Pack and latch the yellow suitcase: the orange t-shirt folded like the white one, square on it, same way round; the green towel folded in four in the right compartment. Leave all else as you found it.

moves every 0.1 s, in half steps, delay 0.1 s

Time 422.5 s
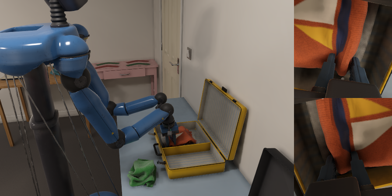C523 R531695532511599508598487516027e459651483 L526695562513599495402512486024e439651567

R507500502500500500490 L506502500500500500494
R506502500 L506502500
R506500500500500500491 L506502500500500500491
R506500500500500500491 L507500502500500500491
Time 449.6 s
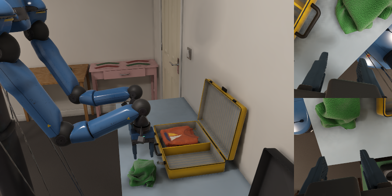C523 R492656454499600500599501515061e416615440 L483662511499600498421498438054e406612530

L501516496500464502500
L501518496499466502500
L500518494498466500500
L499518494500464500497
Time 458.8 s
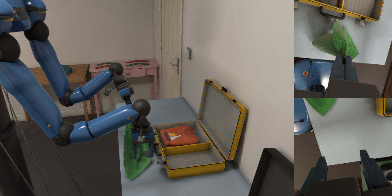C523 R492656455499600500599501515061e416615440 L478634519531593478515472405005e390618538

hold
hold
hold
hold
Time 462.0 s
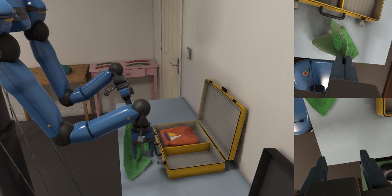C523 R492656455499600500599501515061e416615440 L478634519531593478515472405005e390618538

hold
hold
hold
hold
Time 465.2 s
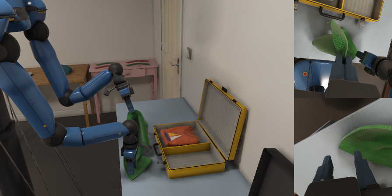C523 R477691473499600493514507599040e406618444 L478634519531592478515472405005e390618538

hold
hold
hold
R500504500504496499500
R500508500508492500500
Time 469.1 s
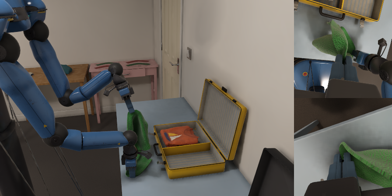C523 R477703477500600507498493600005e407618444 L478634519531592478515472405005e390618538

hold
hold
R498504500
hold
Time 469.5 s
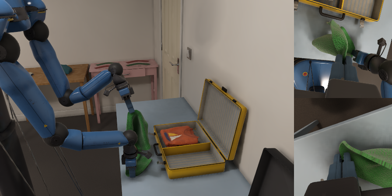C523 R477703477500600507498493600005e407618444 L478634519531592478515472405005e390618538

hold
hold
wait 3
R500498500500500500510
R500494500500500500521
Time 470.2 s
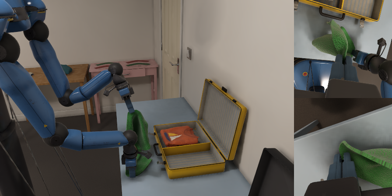C523 R477703477500600507498493600005e407618444 L478634519531592478515472405005e390618538

R498490500498500500500
R498486500494500501532
R498484500492500500500
R500482502492500500525
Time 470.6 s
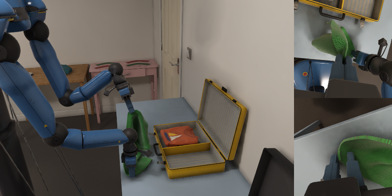C523 R477700478500600504498496600024e407618444 L478634519531592478515472405005e390618538

R500486502494500501500
R500492502
R500496500498500500500
hold
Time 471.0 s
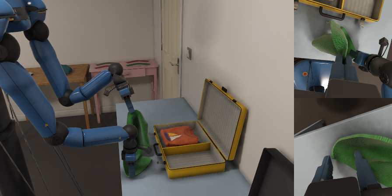C523 R477698478499600501498499600042e407618445 L478634519531592478515472405005e390618538

hold
hold
hold
hold
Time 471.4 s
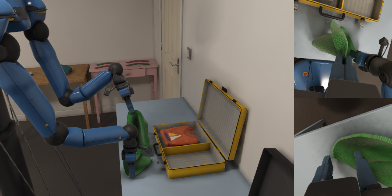C523 R477698478499600500498500600042e407617445 L478634519531592478515472405005e390618538

R499500502
hold
hold
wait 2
R500502498
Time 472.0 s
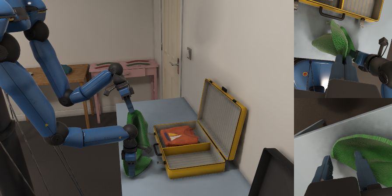C523 R476698478499600500498500600042e407617445 L478634519531592478515472405005e390618538

R500506498
R498508499
R498510500
R498512500
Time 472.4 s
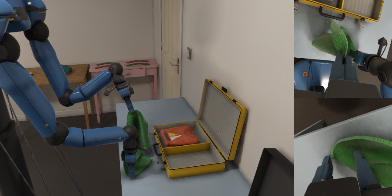C523 R476699478499600500499500600042e407617445 L478634519531592478515472405005e390618538

R500510498
R500506498
R500504500
hold
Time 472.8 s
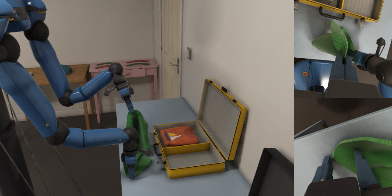C523 R476701478499600500499500600042e408617445 L478634519531592478515472405005e390618538

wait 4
R498502500
hold
R500502500
hold
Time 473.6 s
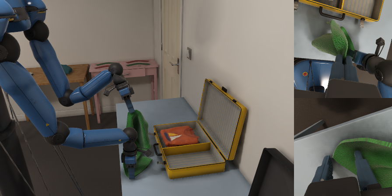C523 R476702478499600500498500600042e408617445 L478634519531592478515472405005e390618538

hold
R500500500500500500495
R499502502
R500500506500500500490
R500500506
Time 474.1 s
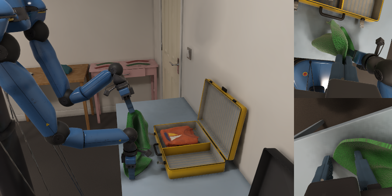C523 R476702478499600500498500600042e408617446 L478634519531592478515472405005e390618538

R500500506500500500490
R500500506500500500495
R500502506500500500490
R499502504
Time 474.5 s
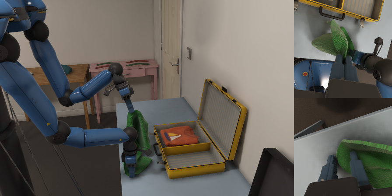C523 R476702480499600500498500600027e409617446 L478634519531592478515472405005e390618538

R499500504500500500494
R500502506
R500504508500500500492
R498502509500500500492
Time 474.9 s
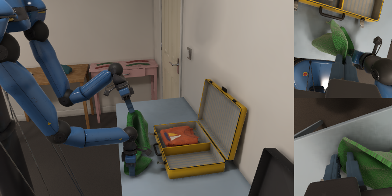C523 R476702481499600500499500600016e409617447 L478634519531592478515472405005e390618538

R498502507
R499504504
hold
hold
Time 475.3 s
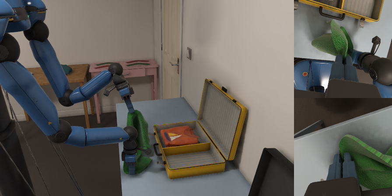C523 R476703482500600500498500600006e410616448 L478634519531592478515472405005e390618538

hold
R500502500
hold
hold
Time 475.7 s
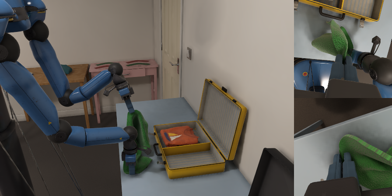C523 R476702482500600500498500600006e410616448 L478634519531592478515472405005e390618538

hold
hold
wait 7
R500496500
R502490500
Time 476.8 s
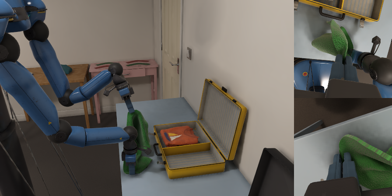C523 R476703482500600500498500600006e410616448 L478634519531592478515472405005e390618538

R502486500500500500495
R501480498
R501476498
R501476498
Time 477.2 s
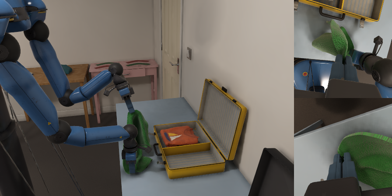C523 R476699482499600500498500600006e409617447 L478634519531592478515472405005e390618538

R501478498
R503478497
R504478499
R502478500
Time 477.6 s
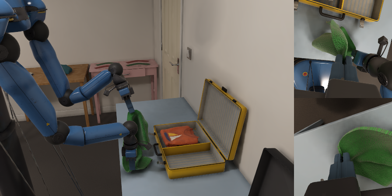C523 R477694481500600500498500600003e408617446 L478634519531592478515472405005e390618538

R502482500
R501488498
hold
R500498500
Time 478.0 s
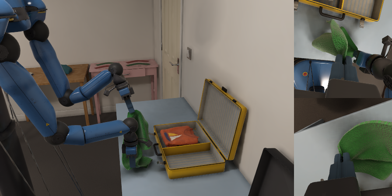C523 R477691481499600500498500600003e407617446 L478634519531592478515472405005e390618538

hold
hold
hold
hold
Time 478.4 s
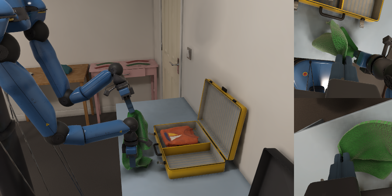C523 R477690481499600500498500600003e407617446 L478634519531592478515472405005e390618538

hold
hold
hold
R504484499504506499500 L499498502499496502500
R508466498506514499500 L499496504497490503500
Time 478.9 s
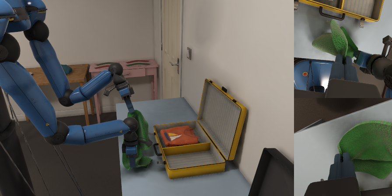C523 R477690481499600500498500600003e407617446 L478634519531592478515472405005e390618538

R511452495508522498500 L500494508493484504500
R513442493512528499500 L501494510491480504500
R513440493512530499500 L501494512493478506500
R515442492512530499500 L502494514493478506500
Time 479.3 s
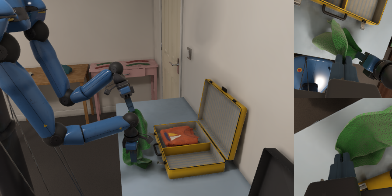C523 R480680480501600507514493599003e406618444 L478633520531592477527468409005e390618539

R516444492512530499500 L502496516491478506500
R516446490512530499500 L502496516489476507500
R514450490511528501500 L502494516487474507500
R512452491511526503500 L502494516486474510500
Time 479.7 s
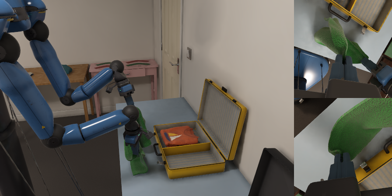C523 R483668478505599516536484592003e406618442 L479632524530592476544465417005e391618539

R512452491511526503500 L503494518486474510500
R514452488511526503500 L503494520486472510500
R514454488511526503500 L504494522485472508500
R514458488511526503500 L504496522485472508500
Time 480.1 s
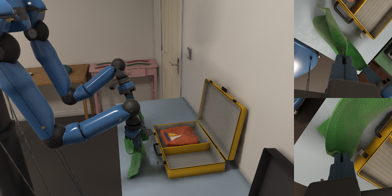C523 R486657476507597523554477581003e407618441 L479631528529592473562460433005e393617541

R512460489511526503500 L504496522486472510500
R511460487511526503500 L504494522486472510500
R512460489513526503500 L504494522486472510500
R512462489513526503500 L504496522486472510500
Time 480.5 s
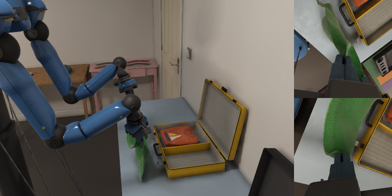C523 R489648473510595530570472566003e409617440 L480630533529590469578459452005e394617543

R510466489512524505500 L503496520486474510500
R508468492513522509500 L503496520486474510500
R510466491513522509500 L505498519486474512500
R510468491513522509500 L505498519485474512500
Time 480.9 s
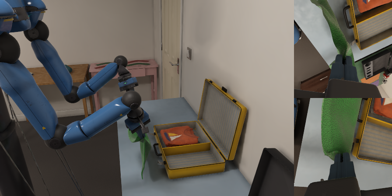C523 R491640471512592537582470549003e412617438 L481629537529589465588461474005e395617546

R508470492513524509500 L503496520485474512500
R508470492515524509500 L504496522486472512500
R506472492515522509500 L504498522486472512500
R506474492513522509500 L503498520486476512500
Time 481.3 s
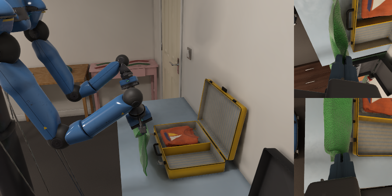C523 R493633469513589544591472530003e414616437 L482629542528587461595468497005e397616548

R507480494510518508500 L503496514488480509500
R505488495507512504500 L502498510491486506500
L501498506
R500498500 L500498502500498502500
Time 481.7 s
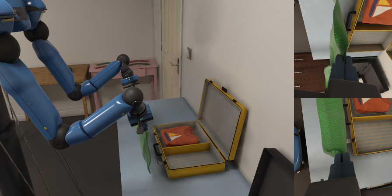C523 R495629468514586549596475516003e416615435 L483629545528586457596475514005e398615550

hold
hold
hold
hold
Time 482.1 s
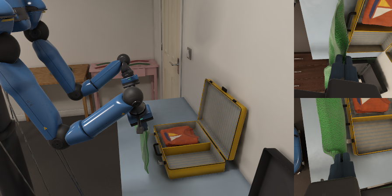C523 R495629468514586550596475515003e416615435 L483628545528586457596476515005e399615550

hold
hold
hold
hold
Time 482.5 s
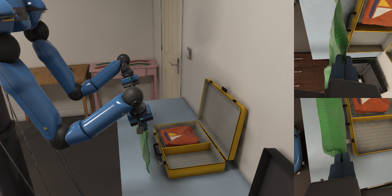C523 R495629468514586550596475516003e416615435 L483628545528586457596476515005e398615550

hold
hold
hold
hold
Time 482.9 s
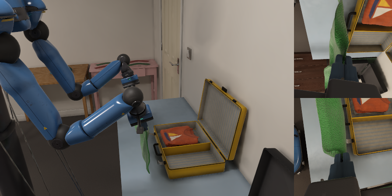C523 R495629468514586550596475516003e416615435 L483628545528586457596476515005e398615550

hold
hold
hold
hold
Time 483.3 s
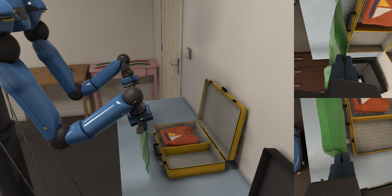C523 R495629468514586550596475516003e416615435 L483628545528586457596476515005e398615550

hold
R499500496502500501500 L499500504498500500500
R500500492 L498500507
R501498487 L497500511498500499500
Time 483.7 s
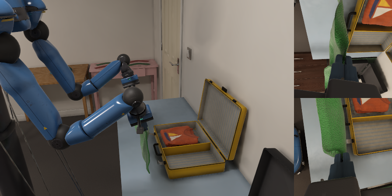C523 R495629468514585550596475515003e416615435 L483629546528586457596476514005e399615550

R502498485502500501500 L498500515496500499500
R502500485504500501500 L498500515
R502500485 L498498515498500499500
R501500487 L497498513
